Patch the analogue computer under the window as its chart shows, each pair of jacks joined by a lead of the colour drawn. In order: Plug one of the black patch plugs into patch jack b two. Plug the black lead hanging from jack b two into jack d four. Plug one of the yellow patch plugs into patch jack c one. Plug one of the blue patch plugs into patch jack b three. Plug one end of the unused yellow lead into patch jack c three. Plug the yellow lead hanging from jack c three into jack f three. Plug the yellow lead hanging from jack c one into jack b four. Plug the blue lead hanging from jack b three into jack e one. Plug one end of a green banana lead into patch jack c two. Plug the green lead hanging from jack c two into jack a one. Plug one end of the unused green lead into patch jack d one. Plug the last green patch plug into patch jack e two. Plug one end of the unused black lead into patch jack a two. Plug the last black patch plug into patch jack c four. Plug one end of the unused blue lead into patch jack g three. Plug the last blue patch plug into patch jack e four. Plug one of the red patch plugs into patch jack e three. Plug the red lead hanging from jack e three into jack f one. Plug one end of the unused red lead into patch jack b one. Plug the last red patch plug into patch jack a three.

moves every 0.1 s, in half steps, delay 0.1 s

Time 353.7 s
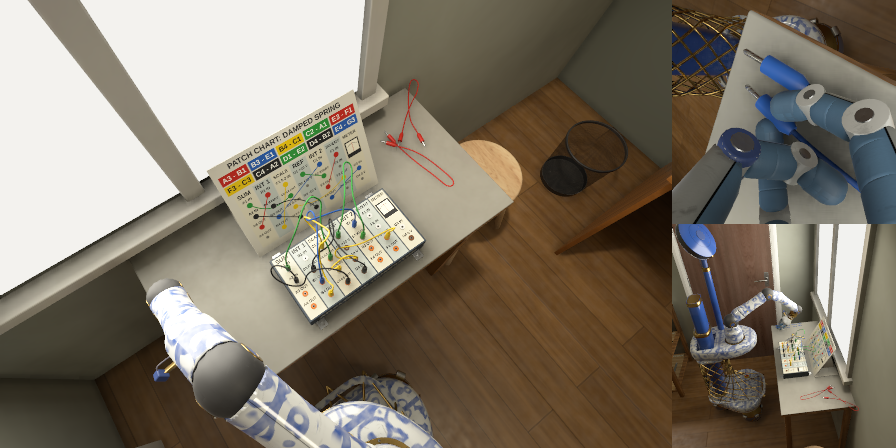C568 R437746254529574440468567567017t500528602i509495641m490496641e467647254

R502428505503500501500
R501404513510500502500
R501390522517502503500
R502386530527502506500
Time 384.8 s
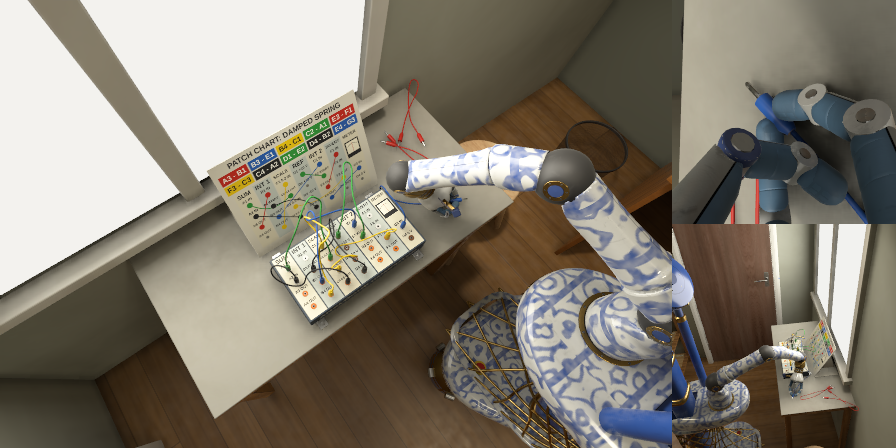C568 R583746367567573511428568489016t500528602i510497641m491497641e602651335

R499396498509504509500
R498380496513506518500e552406474
R497374493519510527500e564398462
R484376479525516537500e565400444
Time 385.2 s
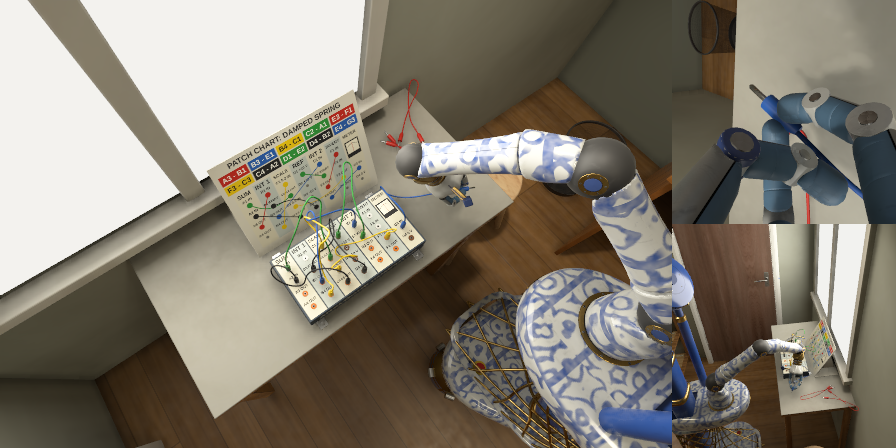C568 R583721366559579515420561496015t500528602i509499642m490499642e614629328

R466386463528518542500
R447404445527518545500
R430420433526520548500
R423430425524520548500
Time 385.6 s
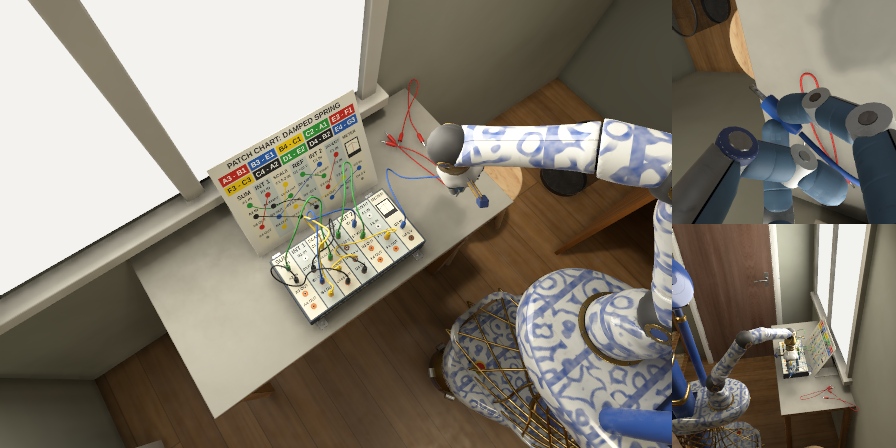C568 R573698357534590526406530518015t500528602i509499642m490499642e625612312

R423436425522520549500
R422440423520520550500
R422440423517520552500
R421440422515520553500
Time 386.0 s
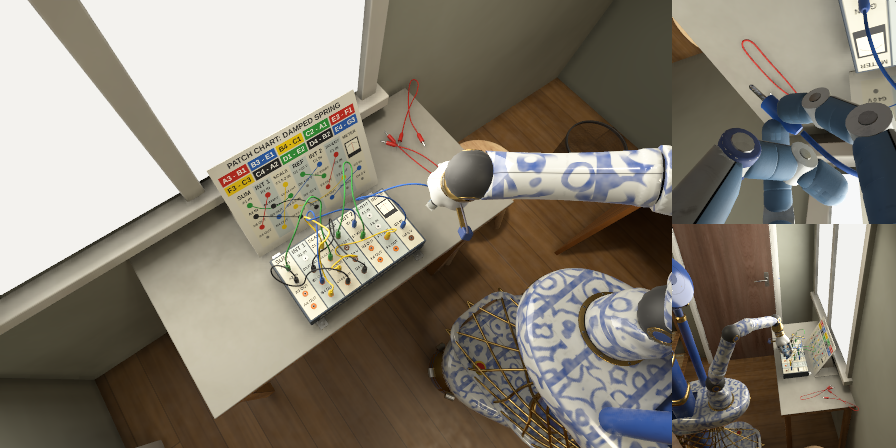C568 R557686343507592537406494532015t500528602i509499642m490499642e629607302

R422446423513520553500
R423480427511518554500
R428520432510518557500
R452568458509516555500
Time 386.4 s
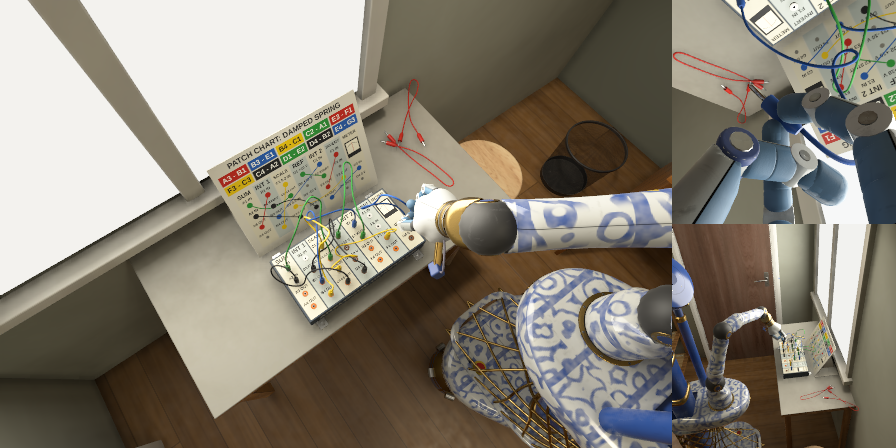C568 R537676324474583549425451544015t500528602i509499642m490499642e632604291

R481610482506514552500
R498630496504508542500
R504634498501504530500e441526511
R501626502498502516500
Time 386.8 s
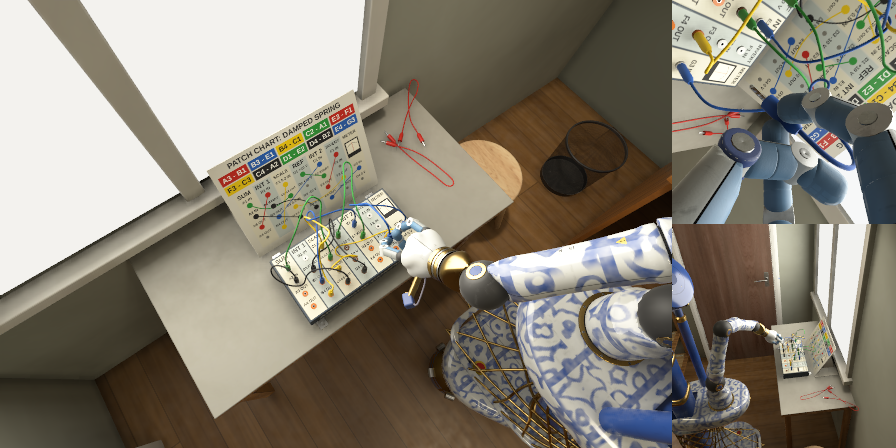C568 R532696320454570555449428548015t500528602i509499642m490499642e627605289

R497610508499500507500
R492582512
R490552516
R492524512
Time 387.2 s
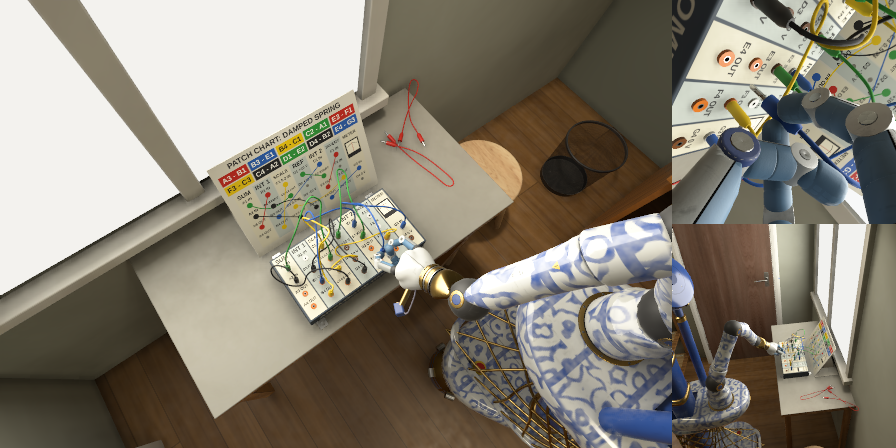C568 R531719321449566555455425549015t500528602i509499642m490499642e613613293

R498508505
hold
hold
hold
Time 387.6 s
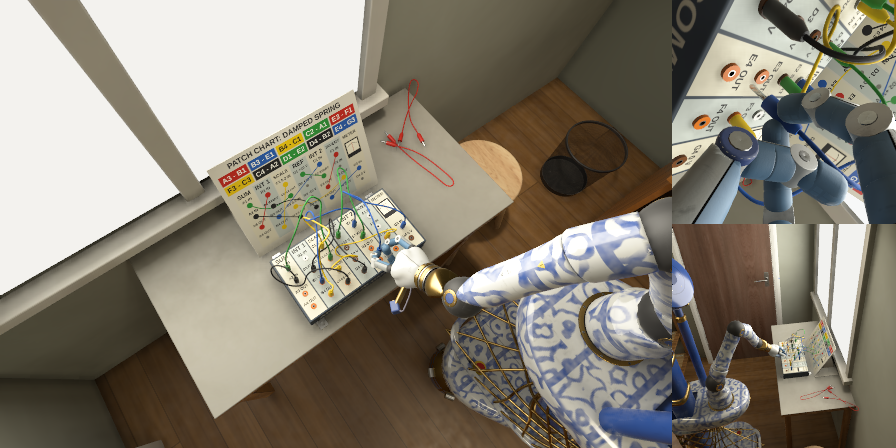C568 R530722322449566555455425549015t500528602i509499642m490499642e610615295

hold
R503502497
R505506491
R506508489
